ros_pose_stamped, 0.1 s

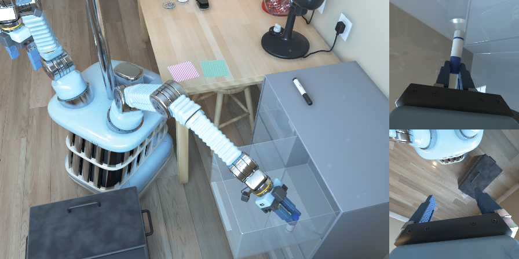R 312 14 964, 0 0 -100, 0 100 0, 94. L 226 955 694, 3 85 -52, -100 4 0, 23. Camera 840 953 1708, -57 -33 -76, -51 86 1
right_pose: {position: {x: 0.3121, y: 0.0138, z: 0.9642}, orientation: {x: 0.000, y: -1.000, z: 0.000, w: 0.000}}
right_gripper: {position: 0.0940}
left_pose: {position: {x: 0.2262, y: 0.9549, z: 0.6937}, orientation: {x: -0.603, y: 0.630, z: 0.339, w: 0.353}}
left_gripper: {position: 0.0230}

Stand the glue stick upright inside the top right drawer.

right_pose: {position: {x: 0.3121, y: 0.0139, z: 0.9642}, orientation: {x: 0.000, y: -1.000, z: 0.000, w: 0.000}}
left_pose: {position: {x: 0.2261, y: 0.9551, z: 0.6935}, orientation: {x: -0.603, y: 0.630, z: 0.339, w: 0.353}}
left_gripper: {position: 0.0440}
